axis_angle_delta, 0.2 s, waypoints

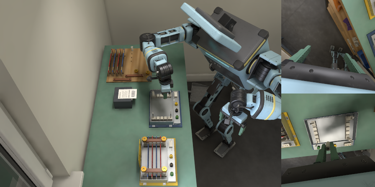R 509 -79 160, -1 -1 -100, -59 -81 1, 14. L 429 316 201, -1 0 -100, 0 -100 0, 110. Base. Camera 1243 713 1445, -38 -53 -76, -76 64 -7

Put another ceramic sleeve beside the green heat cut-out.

right position: 2.0 6.6 -2.3; rotation: 0.06 -0.08 -1.00 5.0; gripper: 0.0
left position: 0.0 0.0 0.0; rotation: 0.54 -0.84 0.02 0.4
base: 0.0 0.0 0.0
